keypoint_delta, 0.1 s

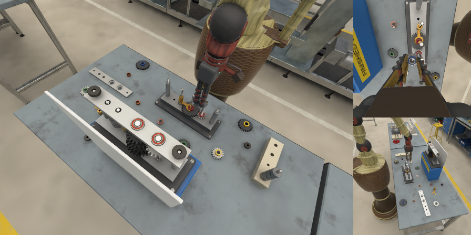R 133 467 368, 0 100 0, 58 0 81, 25. Base. Camera 675, 7 86 51, 100 -8 0

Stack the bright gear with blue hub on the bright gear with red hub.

R508502506515499519486499478 B500500500
